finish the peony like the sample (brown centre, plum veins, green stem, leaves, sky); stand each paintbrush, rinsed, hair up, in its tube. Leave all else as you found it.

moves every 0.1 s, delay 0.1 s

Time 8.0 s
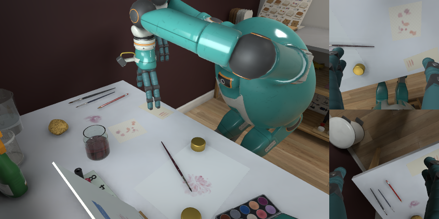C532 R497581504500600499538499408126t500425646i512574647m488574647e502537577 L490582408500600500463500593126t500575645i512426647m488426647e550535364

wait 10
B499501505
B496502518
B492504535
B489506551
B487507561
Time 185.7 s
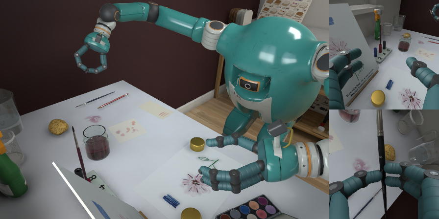C532 R432577441463573443417447485003t500488629i512508630m488508630e487545540 L528576330406524525526500597075t500546646i512455647m488455647e643593347

R512482464499479530500
R512486466501480530500
R511489467503480531500
R510491467505480532500e494503485
R510495468506481531500e494503484
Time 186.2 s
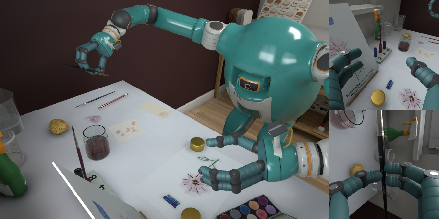C532 R438568422453551428470414459003t500488629i512508630m488508630e485547537 L528576330406524525526500597075t500546646i512455647m488455647e643593347

R510497468508482531500e494503483
R509500470510483531500
R509501470511484531500
R509503470512485531500
R509504470512486532500
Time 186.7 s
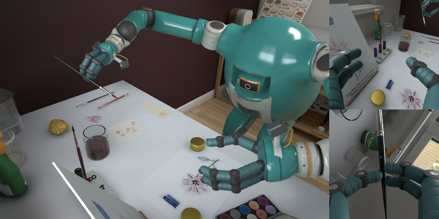C532 R442567405452538421535425443003t500488629i512508630m488508630e482549527 L528576330406524525526500597075t500546646i512455647m488455647e643594347

R509503471512487533500
R509504471512488533500
R509503471512489533500
R509504472512490532500
R507502477510492526500e499500479
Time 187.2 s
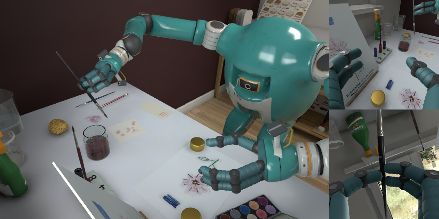C532 R447569389451528418579476444003t500488629i512508630m488508630e479552513 L528576330406524525526500597075t500546646i512455647m488455647e643594347

R505502483507494518500e499498485
R502501492503497509500e500498492
R501501498
hold
hold
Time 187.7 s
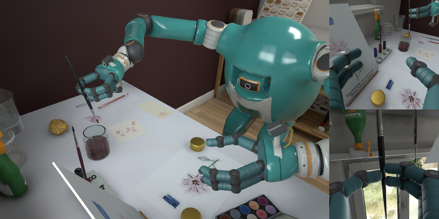C532 R449570383451524416586500449003t500488629i512508630m488508630e479552506 L528576330406524525526500597075t500546646i512455647m488455647e643593347

hold
hold
R500510500
R500521501
R501532501
R501538500
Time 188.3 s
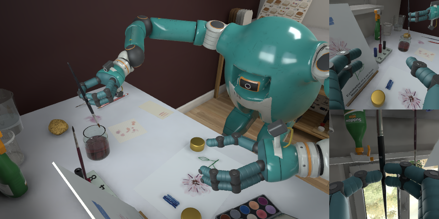C532 R449575383450524416586500449003t500488629i512508630m488508630e479554507 L528576330406524525526500597075t500546646i512455647m488455647e643593347

R501541500
R501538499
R503523496
R505509494
R498500503
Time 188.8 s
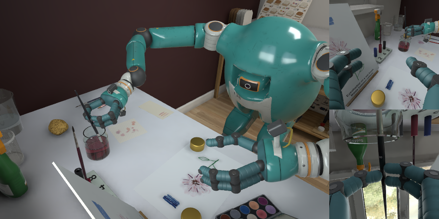C532 R450592382450524416586500449003t500488629i512508630m488508630e479567505 L528576330406524525526500597075t500546646i512455647m488455647e643593347

R491500511e499494510
R497500503
R507500491
R503499497
R493499509
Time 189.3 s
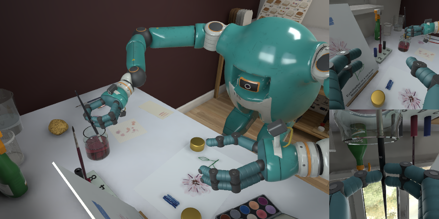C532 R450593382451524416586500449003t500488629i512508630m488508630e479566505 L528576330406524525526500597075t500546646i512455647m488455647e643594347

R497500504
R507500491
R503500496
R493500509
R497500504
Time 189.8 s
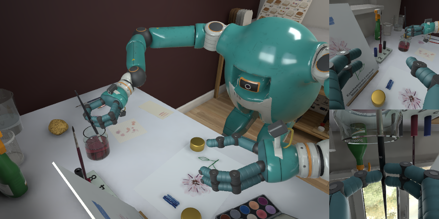C532 R449592383450524417586500449003t500488629i512508630m488508630e479566505 L528576330406524525526500597075t500546646i512455647m488455647e643594347

R507500492
R503500496
R493500508
R497500503
R507500492
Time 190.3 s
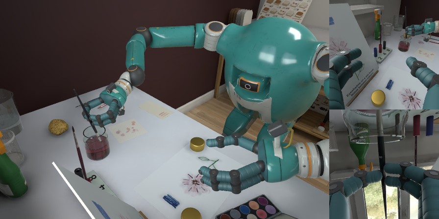C532 R448592385450524417586500449003t500488629i512508630m488508630e479566507 L528576330406524525526500597075t500546646i512455647m488455647e643594347

R503500496
R493500508
R497500504
R507500492e501500491
R503500496e500497497
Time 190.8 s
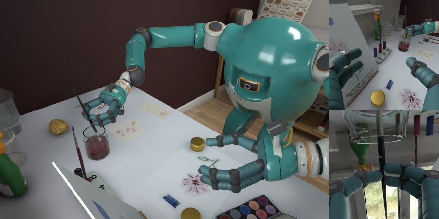C532 R449592383451524416586500449003t500488629i512508630m488508630e479567507 L528576331406524525526500597075t500546646i512455647m488455647e643594347

R493500508
R498502504
R507498492t500503499i500497498m500498500
R503500496
R493500508
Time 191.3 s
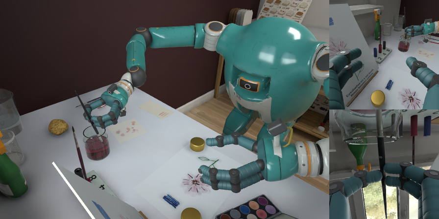C532 R450593382451524416586500449002t500488629i512508630m488508630e479566505 L528576330406524525526500597075t500546646i512455647m488455647e643594347

R497500504
R507500492
R503500496
R493500508
R497500504
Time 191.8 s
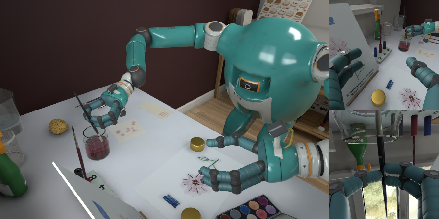C532 R449592383450524417586500449002t500488629i512508630m488508631e479566505 L528576330406524525526500597075t500546646i512455647m488455647e643594347

R506500492
R503500496
R493500508
R498500504
R507500492
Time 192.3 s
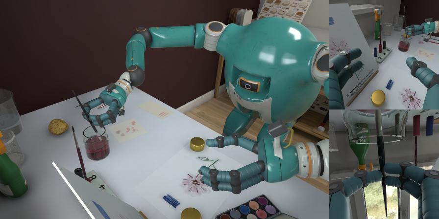C532 R448592385450524417586500449002t500488629i512508630m488508631e479566507 L528576330406524525526500597075t500546646i512455647m488455647e643594347

R503500496
R492497509e500493509
R492481510e500482510
R499462502
R503455496
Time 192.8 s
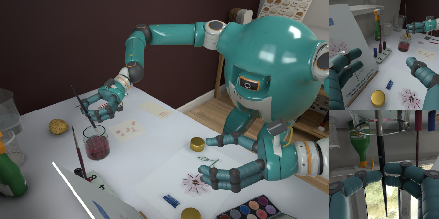C532 R448587385450524416586500449002t500488629i512508630m488508631e479563508 L528575331406524525526500597075t500546646i512455647m488455647e643593347

R503457495
R502467497
R501478499
R500489499
hold
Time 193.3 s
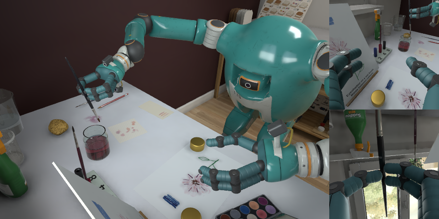C532 R449569383451524416586500449002t500488629i512508630m488508631e479552507 L528576330406524525526500597075t500546646i512455647m488455647e643593347

hold
hold
R501500499504499509500
R502500497508497518500
R502499495512495525500
R502498494515495530500
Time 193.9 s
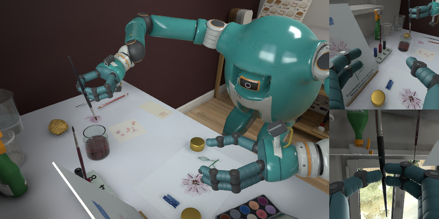C532 R449569383449523417586513451002t500488629i512508630m488508631e479551506 L528576330406524525526500597075t500546646i512455647m488455647e643593347

R503498494517495533500e503486491
R503499494518495534500
R502498494518496533500
R502498494518496533500
R503499494519496533500
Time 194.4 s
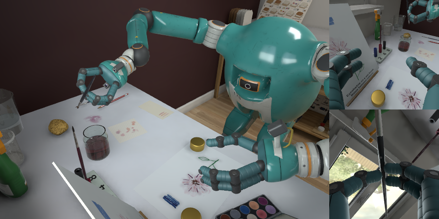C532 R450568380444518419564572472002t500488629i512508630m488508631e481545501 L528576330406524525526500597075t500546646i512455647m488455647e643593347

R503499494519497532500
R502499494519497532500e506485486
R502500493520497532500
R501500491520498532500i500498499m500497498
R501501489521499531500
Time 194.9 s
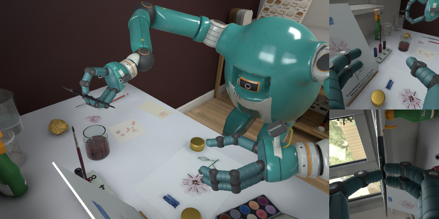C532 R451567376440512421510599508002t500488629i512508630m488508631e483538494 L528576330406524525526500597075t500546646i512455647m488455647e643594347

R500503486521499531500
R499504484521499531500
R498505482521499532500e514490470
R497505479522499531500
R497506477522500531500
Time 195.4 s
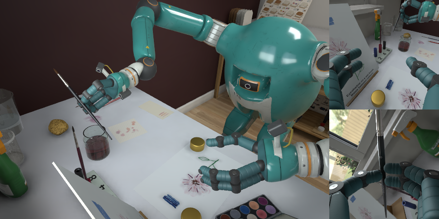C532 R451568368436507424456578544002t500488629i512508630m488508631e489533481 L528576330406524525526500597075t500546646i512455647m488455647e643593347

R497508477522501530500e514506469
R497507477523501530500e510513474
R497507478522501529500e510514476
R498505483518501523500e508512481
R499504488513501517500e507509485
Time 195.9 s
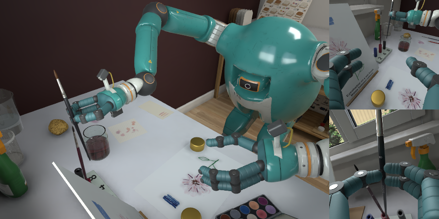C532 R449571356432502427428521567002t500488629i512508630m488508631e496536465 L528576330406524525526500597075t500546646i512455647m488455647e643593347

R499503494507501509500e504505492
hold
R500499500
hold
R500500500
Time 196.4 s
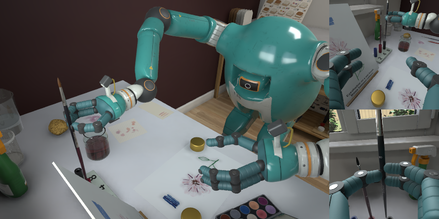C532 R449572353431500428428501569002t500488629i512508630m488508631e498538461 L528576330406524525526500597075t500546646i512455647m488455647e643593347

R498503500
R496506500
R494511499500500501500
R493514499
R495513500
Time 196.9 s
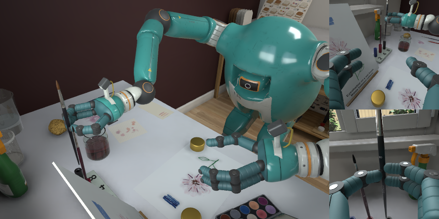C532 R448574353431500428428501569002t500488629i512508630m488508631e498540460 L528576330406524525526500597075t500546646i512455647m488455647e643593347

R497509500
R499509500
R500508500
R501506500
R500504500
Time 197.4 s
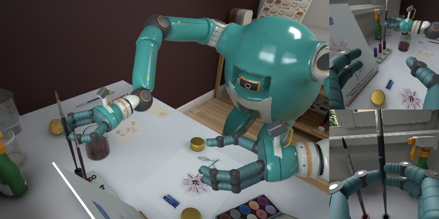C532 R446580353431500428428500569002t500488629i512508630m488508631e497545459 L528576330406524525526500597075t500546646i512455647m488455647e643593347

hold
R500501500
hold
hold
R500503500
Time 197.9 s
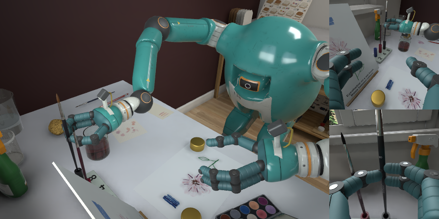C532 R446581353431500428428500569002t500488629i512508630m488508631e497545459 L528576330406524525526500597075t500546646i512455647m488455647e643593347

R500507500
R501513501
R501517501
R500518501
R500517500
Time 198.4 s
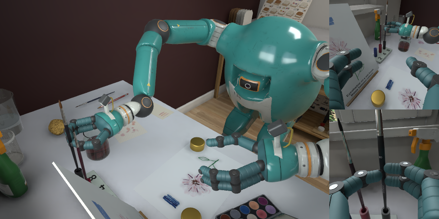C532 R446586353431500428428500569002t500488629i512508630m488508631e497549459 L528576330406524525526500597075t500546646i512455647m488455647e643593347

R500513500
R501509500t500502499
Rt500501500i500499500m500499500
Rt500499500i500501500m500501500
Rt500498500i500502500m500502500
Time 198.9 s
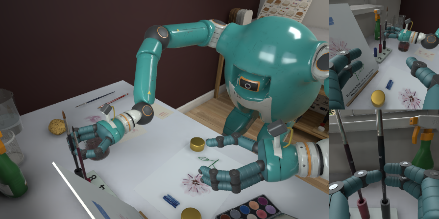C532 R446592353431500428428500569002t500488629i512508630m488508631e497553457 L528576330406524525526500597075t500546646i512455647m488455647e643593347

Rt500496500i500504500m500504500
Rt500495500i500505500m500505500
Ri500506500m500506500
Rt500498500
Rm500503500
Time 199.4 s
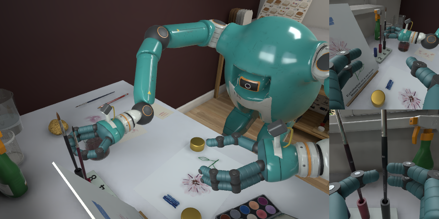C532 R446592353431500428428500569013t500483630i512513630m488513631e497553457 L528576330406524525526500597075t500546646i512455647m488455647e643593347

hold
hold
hold
R506495507503500498500
R512490514505500495500
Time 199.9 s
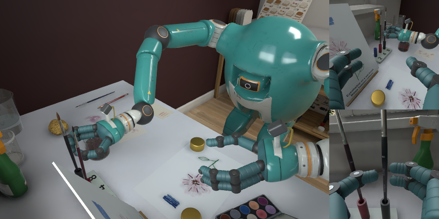C532 R446592353431500428428500569016t500483630i512516630m488516631e497553458 L528576330406524525526500597075t500546646i512455647m488455647e643593347

R517484522504500490500
R518484527501501484500
R511487528490504476500e488476531
R503493525480506468500
R496498523475508466500
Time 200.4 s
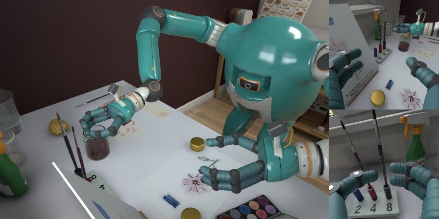C532 R454586365431516429431519570016t500483630i512516630m488516631e492538470 L528576330406524525526500597075t500546646i512455647m488455647e643593347

R494498523473509465500
R494498523473510466500
R494497522474510467500
R494498522474511467500
R494499523473511466500e491510529
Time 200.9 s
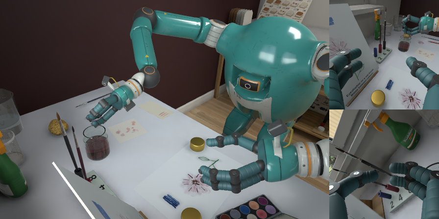C532 R451585377433524430475582552016t500483630i512516630m488516631e484543487 L528576330406524525526500597075t500546646i512455647m488455647e643593347

R494498523473512466500
R494498523474513466500
R494499522474513467500
R494499522475513468500
R494499522475514467500
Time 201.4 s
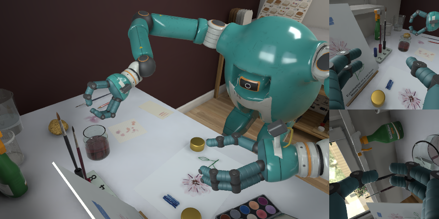C532 R448585389434530431538592504016t500483630i512516630m488516631e480549502 L528576330406524525526500597075t500546646i512455647m488455647e643593347

R494498523474515467500e499506525
R495498522475516467500e500502524
R494498523475516467500
R494498522475517468500
R494499523475518468500
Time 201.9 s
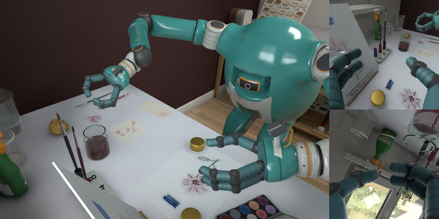C532 R445584402436537433576544452016t500483630i512516630m488516631e480553515 L528576330406524525526500597075t500546646i512455647m488455647e643593347

R494499523476519468500
R494500524478520469500
R493501524479521468500e504496517
R492502525480522467500t500498500i500502500m500502500e504495516
R492502526481523467500e505494517
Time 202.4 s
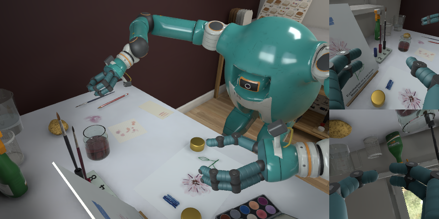C532 R442584416437547439552467421016t500483630i512516630m488516631e482553528 L528576330406524525526500597075t500546646i512455647m488455647e643593347

R492503528483524467500i500502500
R492504529485525467500
R491504529486525466500
R491506530488525466500
R491506530490526466500
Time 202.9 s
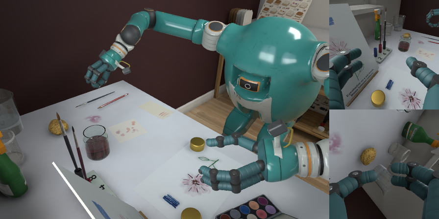C532 R438586430444564447490432427020t500481630i512518630m488518631e484550535 L528576330406524525526500597075t500546646i512455647m488455647e643594347

R491507530493529468500
R490507531496531470500
R490507531497533471500
R491507530499535473500e499498496
R491508530501536475500e497497491
